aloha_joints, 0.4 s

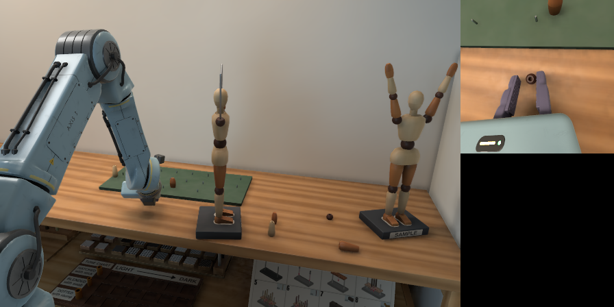R joints -3 45 -7 117 141 35 10, 643 21 25, 68 18 -71, 26 -97 0, 28. Torso joints 468. Camera -297 -430 541, 91 22 -34, 24 -97 2
[-0.056, 0.794, -0.114, 2.038, 2.455, 0.608, 0.170, 0.39, 0.468]

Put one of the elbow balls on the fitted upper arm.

[-0.073, 0.815, -0.123, 2.035, 2.470, 0.627, 0.157, 0.39, 0.468]
